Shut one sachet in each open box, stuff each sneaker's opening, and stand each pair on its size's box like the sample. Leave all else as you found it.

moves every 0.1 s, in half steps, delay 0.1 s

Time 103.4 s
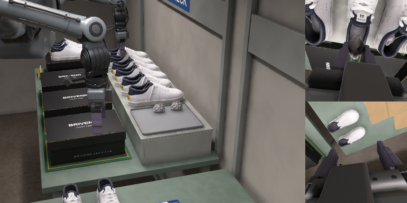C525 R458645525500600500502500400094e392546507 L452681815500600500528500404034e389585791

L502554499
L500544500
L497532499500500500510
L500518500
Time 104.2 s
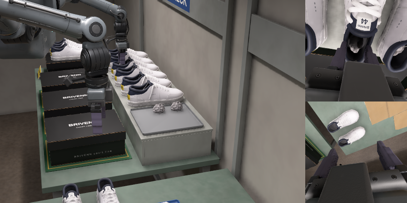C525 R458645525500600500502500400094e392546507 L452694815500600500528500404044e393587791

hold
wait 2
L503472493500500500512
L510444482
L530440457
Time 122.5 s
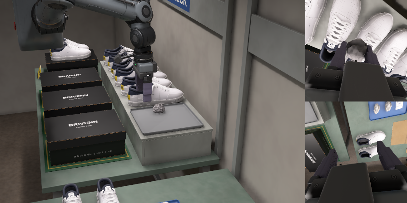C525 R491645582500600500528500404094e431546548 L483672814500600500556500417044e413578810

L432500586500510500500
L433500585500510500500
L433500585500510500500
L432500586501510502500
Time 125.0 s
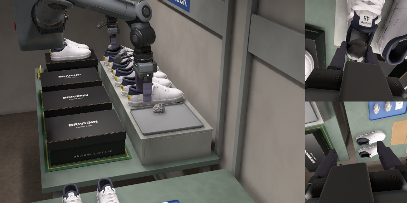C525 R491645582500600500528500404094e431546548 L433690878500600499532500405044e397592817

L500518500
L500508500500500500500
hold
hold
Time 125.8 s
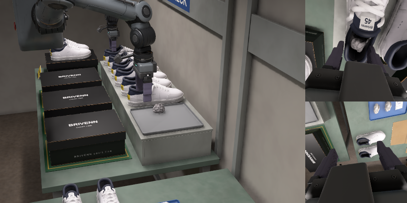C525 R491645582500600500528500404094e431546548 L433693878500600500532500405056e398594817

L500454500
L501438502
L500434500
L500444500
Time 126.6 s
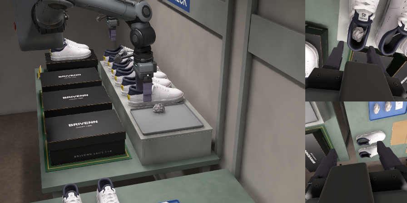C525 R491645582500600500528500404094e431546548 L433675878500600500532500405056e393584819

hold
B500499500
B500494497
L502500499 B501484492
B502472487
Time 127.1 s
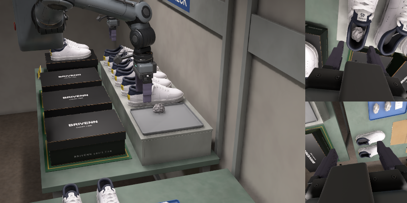C525 R491645578500600500527500404094e431546545 L436675875500600500531500405056e395584816

B503461482
B504453478
B504446474
B504440471
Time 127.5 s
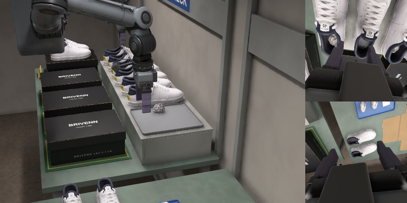C525 R491645552500600500521500402094e429546523 L456675852500600500525500403056e412584796

B503437470
B503436470
B504437470
B504439471
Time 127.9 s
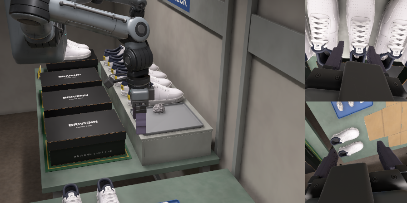C525 R488645515500600500512500401094e424546492 L481675816500600500516500401056e432584765

L500500500 B504444473
B503451477
B503459480
B502470485
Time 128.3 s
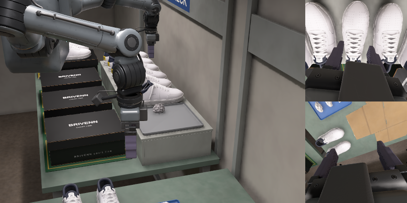C525 R483644485500600500504500400094e417546467 L499676786500600500508500400056e445584740

B501480490
B501491496
hold
hold
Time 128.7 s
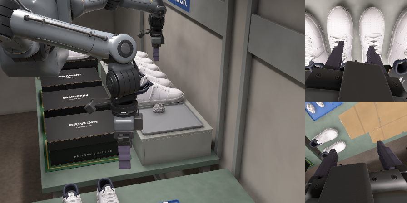C525 R482644479500600500502500400094e416546462 L503676779500600500506500400056e449584734

hold
hold
hold
hold
L502502473500498500500
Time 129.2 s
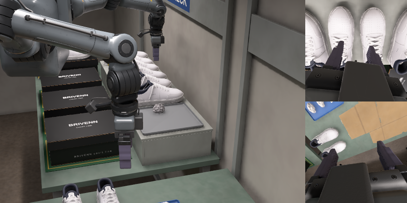C525 R482645479500600500503500400094e416546462 L503675780500600500506500400056e448584734

L501504442500496500500
L502504421500494500500
L503504408500494500500
L503504401500494500500
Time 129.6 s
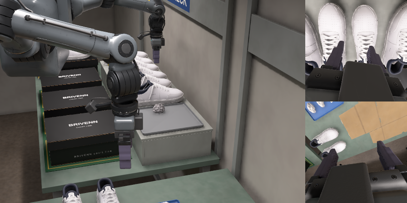C525 R482645479500600500502500400094e416546462 L503676766500600500510500400056e439582739

L504504398500492500500
L504506398498492501500e492496505
L502506399497494499500e497494499
L504506398499494498500
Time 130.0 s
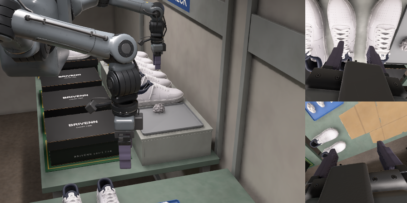C525 R482645479500600500502500400094e416546462 L504677744500600500515500401056e436581740

L502506399500492500500
L504506398498492501500
L503506401498492501500
L505508400498494501500
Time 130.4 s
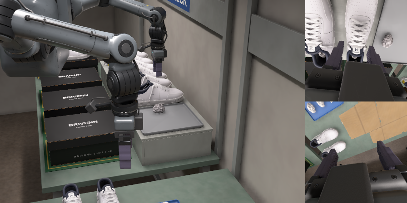C525 R482645479500600500502500400094e416546462 L505679722500600500521500402056e440582738

L503514401500494500500e539498483
L504526405500494500500e546504475
L502542413500494500500e548512472
L502562432497494499500
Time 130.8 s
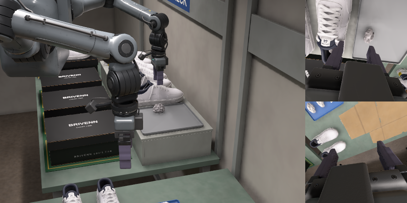C525 R482645479500600500502500400094e416546462 L506683700500600501526501403056e450584733

L502572454
L500564478500498500500
L500546493
L500524500
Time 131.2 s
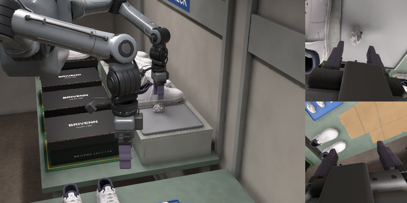C525 R482645479500600500502500400094e416546462 L506697692500600500528500404056e456590729

hold
hold
hold
hold
L499524503500508500500
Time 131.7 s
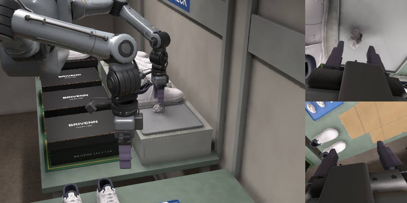C525 R482645479500600500502500400094e416546462 L506699692500600500528500404056e456590729

L498548504500516500500
L497550502500512500500
L499540503500506500495
L499524503e507506493
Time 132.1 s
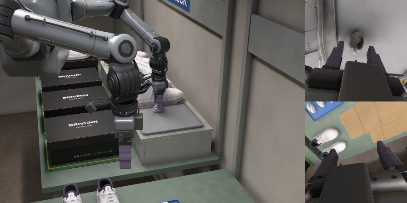C525 R482645479500600500502500400094e416546462 L505708692500600500521500402056e457595726

L500510500
L500502500
L500502500500500500495
hold
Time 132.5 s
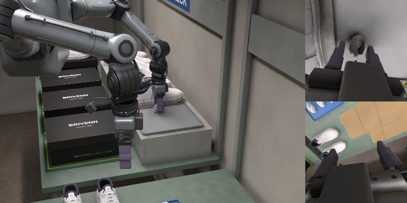C525 R482645479500600500502500400094e416546462 L505710692500600500520500402046e458595726

L500500500500500500495
hold
L500500500500500500495
hold
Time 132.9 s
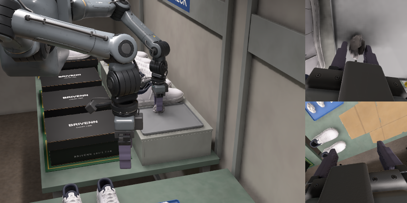C525 R482645479500600500502500400094e416546462 L505710692500600500520500402036e458595726

L500500500500500500495
hold
L500496500
L500474500
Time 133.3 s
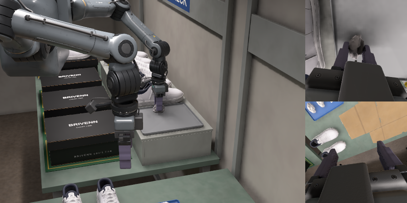C525 R482645479500600500502500400094e416546462 L505710692500600500520500402034e458595726

L500450500500500500496
L501428502
L500416500500500500500
L500408500e480458517
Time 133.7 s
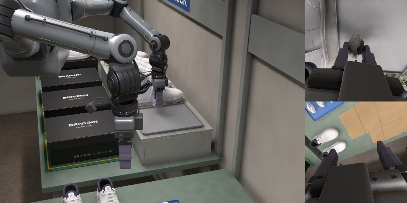C525 R482645479500600500502500400094e416546462 L505698692500600500520500402034e454589730

L500408500e485456514
L500412500e485464510
L500422500e486470509
L500440500e490476506
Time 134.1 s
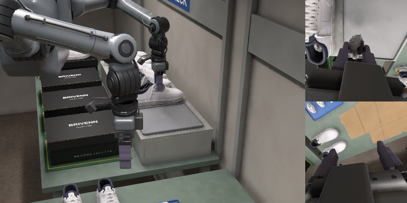C525 R482645479500600500502500400094e416546462 L505678692501600500520500402034e450580732

L500458500
L500478500
hold
hold
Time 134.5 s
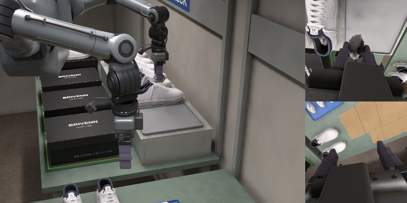C525 R482645479500600500502500400094e416546462 L505670692500600500520500402034e449578733

hold
B500503501
B502510504
B504521509
B505532514
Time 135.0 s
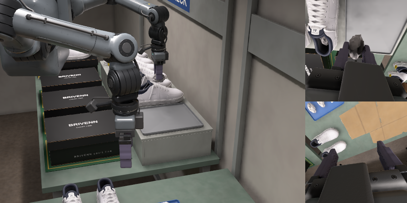C525 R483644482500600500503500400094e418546467 L505670696500600500521500402034e449578738

B506541518
B507549522
B508556525
B509561526
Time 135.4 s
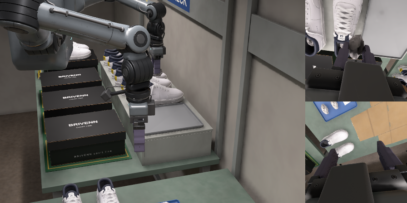C525 R492644507500600500509500400094e429546489 L501670722500600500527500404034e442578762

B510564527
B510565528
B509564529
L499500498 B509561528
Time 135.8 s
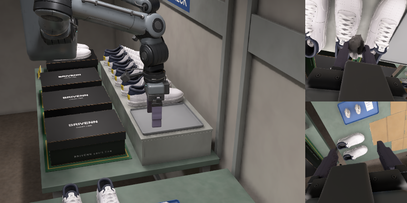C525 R503645545500600500518500402094e441546521 L493670759500600500535500406034e430578794

B509557525
B508551522
B506543519
B505534515
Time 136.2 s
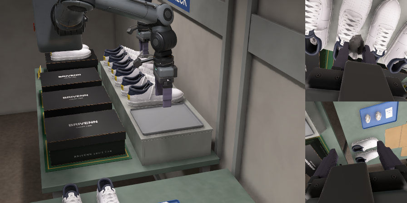C525 R509645578500600500525500403094e450546548 L484670791500600500542500409034e419578819

B504524511
B503514506
hold
hold
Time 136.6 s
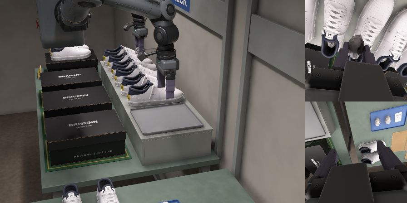C525 R511645590500600500528500404094e452546557 L480670802500600500544500410034e415578827

hold
hold
hold
hold
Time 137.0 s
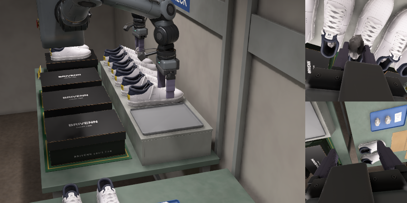C525 R511645589500600500528500404094e452546556 L480670802500600500544500410034e416578827

L482502523500504500500
L461504551500508500500
L444506571500508500500
L436508579500510500500
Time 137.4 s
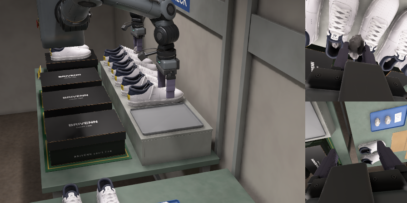C525 R511645590500600500528500404094e451546556 L474671809500600500541500409034e406579829

L432508583500512500500
L433508585500512500500
L434508587500512500500
L433510585501512502500
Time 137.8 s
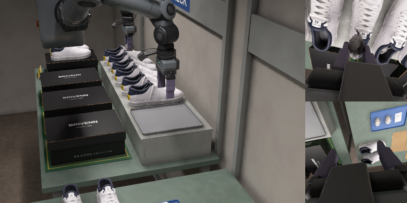C525 R511645590500600500528500404094e451546556 L459673827500600499532499405034e388582831

L434512582503512501500
L441516575502510499500
L455520557500508500500
L471522537500506500500
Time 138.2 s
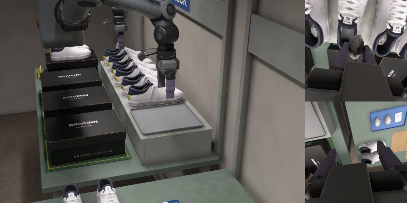C525 R511645590500600500528500404094e451546556 L446676845500600500525500403034e378585830

L487516517
hold
hold
hold
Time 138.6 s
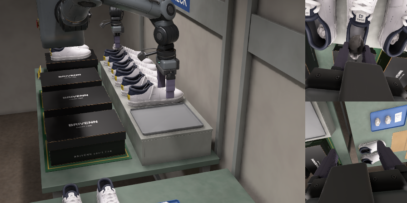C525 R511645590500600500528500404094e452546556 L443678848500600500523500403034e377585830

hold
hold
L502498499
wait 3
L499522498
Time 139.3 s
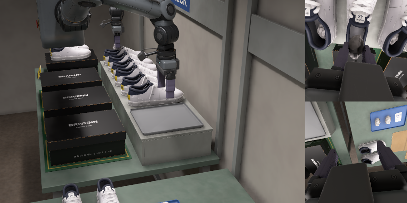C525 R511645590500600500528500404094e452546556 L443678848500600500523500403034e377585830

L499544498
L499556498
L500554500
L500544500
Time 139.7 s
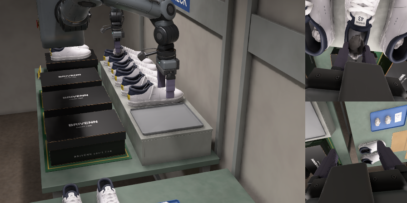C525 R511645590500600500528500404094e452546556 L443689848500600500523500403034e380586830

L500532500500498500510
L500518500
L500508500
hold
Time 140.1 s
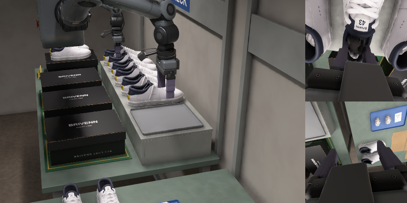C525 R511645590500600500528500404094e452546556 L443694848500600500523500403044e382587830

hold
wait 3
L500474504500500500540
L500448512500500500540
L503436534500498500540
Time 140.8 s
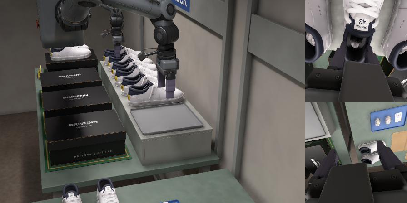C525 R511645589500600500528500404094e452546556 L443690848500600500523500403044e380586830

L506440558500496500540
Re500500500 L509460582500494500540e531484504
L510482593500492500500
L512492594500492500500
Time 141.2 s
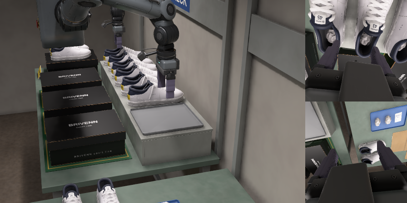C525 R511645590500600500528500404094e451546556 L445680863501600500527499404090e386583831

L507502586501494502500
L507504567503496501500
L505506544
L501504523500498500500
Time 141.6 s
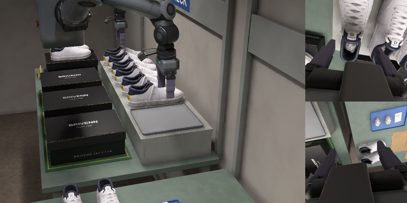C525 R511645590500600500528500404094e452546556 L446679879500600500531500405094e399584831

L501502509
hold
hold
hold
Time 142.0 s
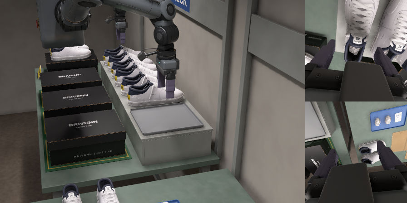C525 R511645590500600500528500404094e452546556 L447680881500600500532500405094e400584830

hold
L511518502
L520540506500498500500
L523560507
L519572507500498500500
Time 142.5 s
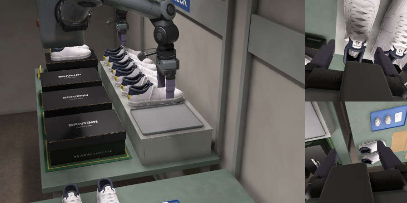C525 R511645590500600500528500404094e452546556 L450686882500600500532499405094e407589829

L512574504
L506568501
L501550502
L501532502502500499470
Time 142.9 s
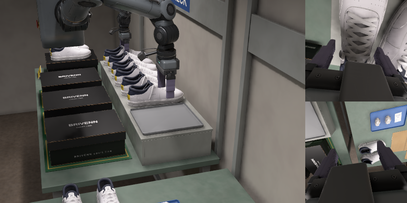C525 R511645590500600500528500404094e452546556 L452701883500600499533499406094e416599825

L501518502
L498508501
L501502502
hold
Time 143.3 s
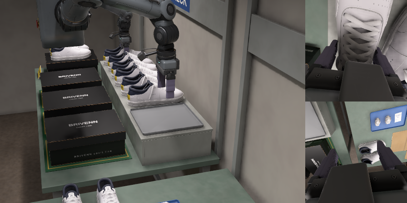C525 R511645589500600500528500404094e452546556 L452705883501600500533499406080e417600825

hold
hold
hold
hold
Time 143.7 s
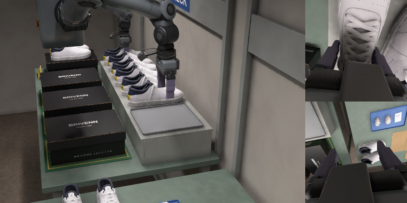C525 R511645590500600500528500404094e452546556 L452705883501600500533500406075e417600825

hold
L498476501
L498448501
L502422503e470444519
L501408502e470440517
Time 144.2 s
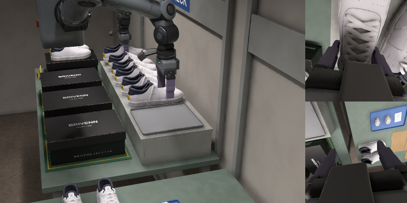C525 R511644590500600500528500404094e452546556 L452695883500600500533500406074e412593827

L501402502e470444512
L501404502e472454508
L500410500e477462505
Re498502501 L502418499e487466501
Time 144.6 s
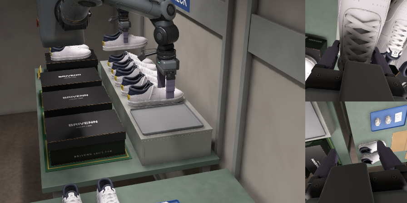C525 R511644590500600500528500404094e452545556 L451675883500600500533500406074e406583829

L503436501
L500454500
L501474502
L503492501500500500500
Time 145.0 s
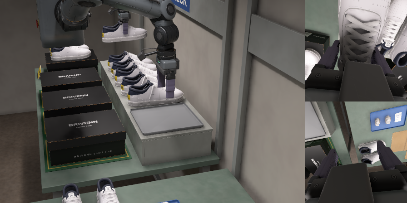C525 R511644589500600500528500404094e452546556 L452665883501600500533500406074e404579830

L500498500
hold
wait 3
L502496503
hold
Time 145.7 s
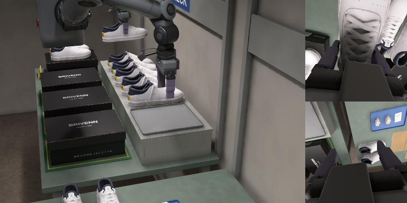C525 R511645589500600500528500404094e452546556 L452665883500600500533500406074e405579830

hold
L498498501
hold
B499498500
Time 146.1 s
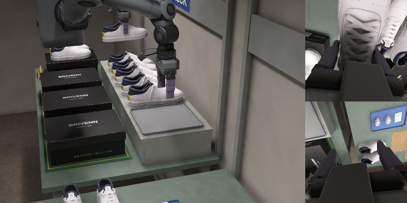C525 R511645589500600500528500404094e452546556 L452665883500600500533500406074e405579830

B497494500
B494488500
B490481500
B486474500
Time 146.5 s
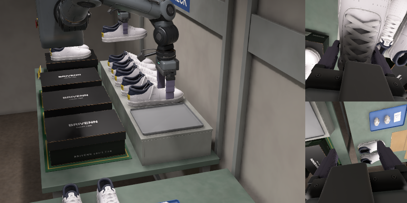C525 R510645586500600500528500404094e451546551 L451665879500600500533500406074e404579824

B483468500
B481463500
B479459501
B476454501
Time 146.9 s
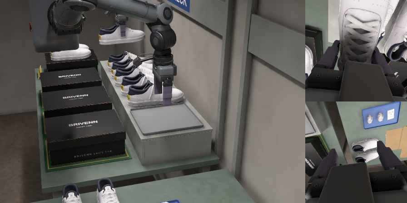C525 R507645569500600500528500404094e447546533 L448665863500600500533500406074e400579807

B473450500
B471446500
B470443500
B469440501
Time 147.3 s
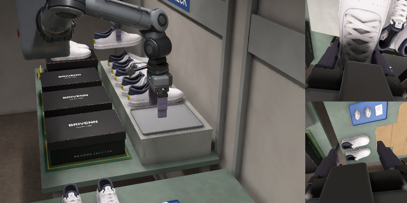C525 R502645544500600500528500404094e442546507 L442665838500600500533500406074e394579780

B468439501
B468438500
L501496502 B467438500
B467438500
